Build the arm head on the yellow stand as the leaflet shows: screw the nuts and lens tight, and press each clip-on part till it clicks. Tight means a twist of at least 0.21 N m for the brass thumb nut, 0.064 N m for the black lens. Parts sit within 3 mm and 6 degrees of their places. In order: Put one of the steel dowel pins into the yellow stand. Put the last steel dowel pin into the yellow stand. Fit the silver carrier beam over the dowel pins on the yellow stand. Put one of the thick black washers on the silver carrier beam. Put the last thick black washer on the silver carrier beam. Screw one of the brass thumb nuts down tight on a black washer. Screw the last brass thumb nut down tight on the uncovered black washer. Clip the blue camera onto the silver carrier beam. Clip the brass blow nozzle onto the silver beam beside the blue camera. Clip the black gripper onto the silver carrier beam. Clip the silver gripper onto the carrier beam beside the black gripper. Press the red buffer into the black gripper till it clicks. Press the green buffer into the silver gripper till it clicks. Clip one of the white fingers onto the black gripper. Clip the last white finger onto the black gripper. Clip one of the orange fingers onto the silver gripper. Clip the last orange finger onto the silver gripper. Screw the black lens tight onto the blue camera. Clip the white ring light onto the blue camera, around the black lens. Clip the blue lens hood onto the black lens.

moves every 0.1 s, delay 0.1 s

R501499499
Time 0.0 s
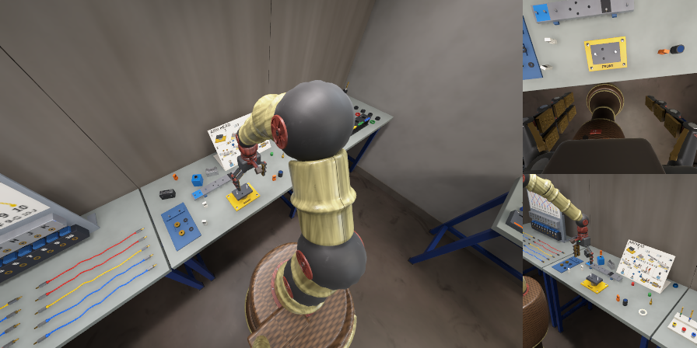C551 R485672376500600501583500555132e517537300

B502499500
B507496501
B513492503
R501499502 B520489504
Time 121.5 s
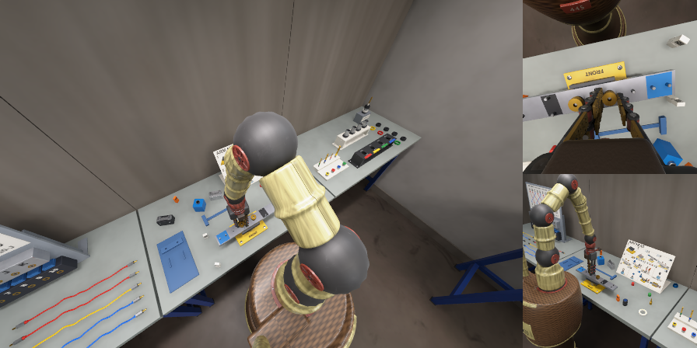C551 R472714340500600500409500458028e501551304

R502499499500500500494
hold
hold
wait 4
R502499499500512500500
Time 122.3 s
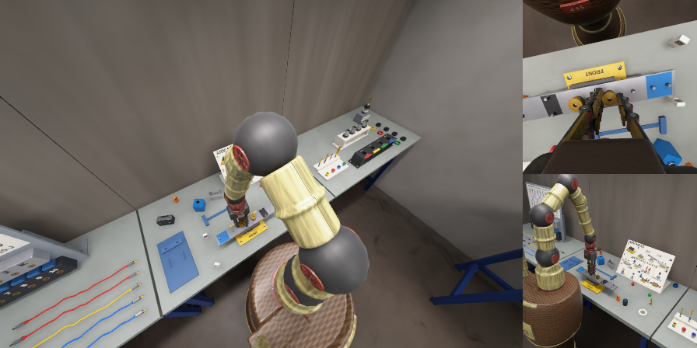C551 R472714339500600500409500458028e501550304

R502499499500527500500
R502499499500542500500
R502499499500554500500
R502499499500560500500
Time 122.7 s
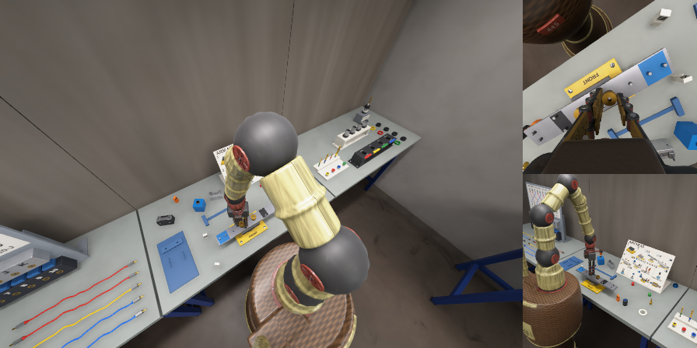C551 R472714339500600500401500512028e501550304

R502499499500561500500
R502499499500561500500
R502499499500561500500
R502499499500561500500
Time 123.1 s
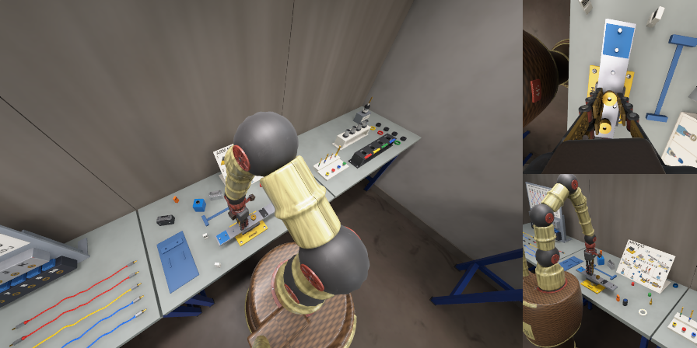C551 R472714339500600500447499585028e501550304

R502499499500561500500
R501499499500561500500
R501499499500561500500
R501499499500561500500
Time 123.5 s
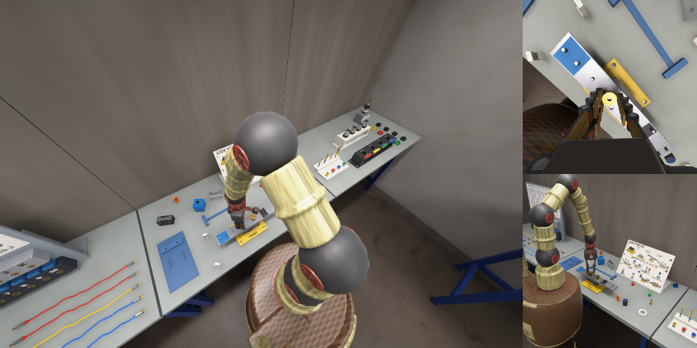C551 R472714339500600500521500598028e501550304

R501499499500561500500
R501499499500561500500
R501499499500561500500
R501499499500561500500
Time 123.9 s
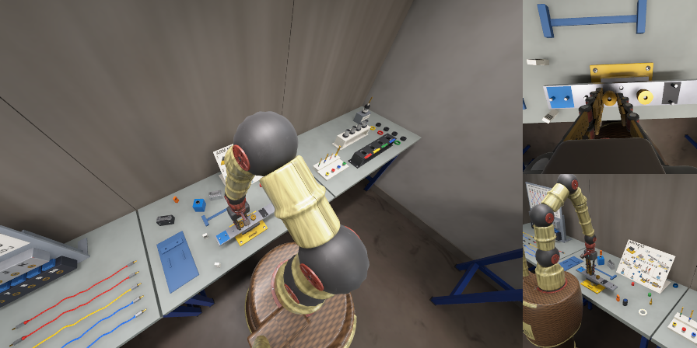C551 R472714339500600500593500536028e501550304

R501499499500561499500
R500499499499561499500
R500499499500561500500
R500499499500561500500
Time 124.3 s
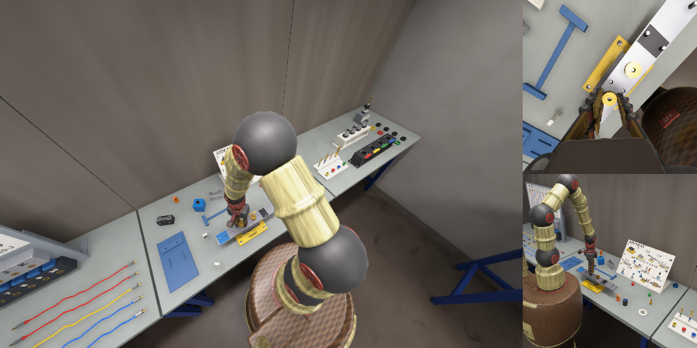C551 R472714339500600500592500461028e501551304

R500499499500561500500
R501499499500561500500
R501499499500561500500
R501499500500560500500
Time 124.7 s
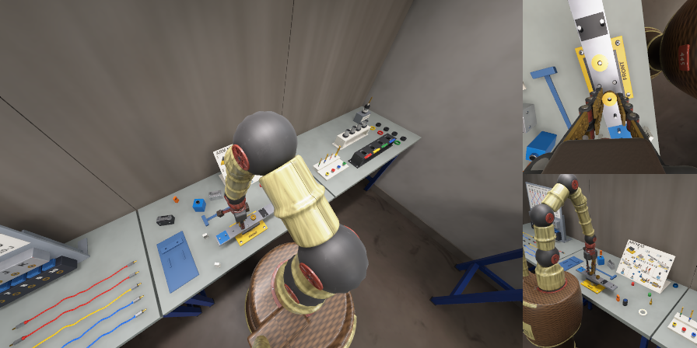C551 R472714339500600500527500404028e501551305

R501499500500558499500
R501499500500548499500
R501499500500535500510
R501499500501522500509
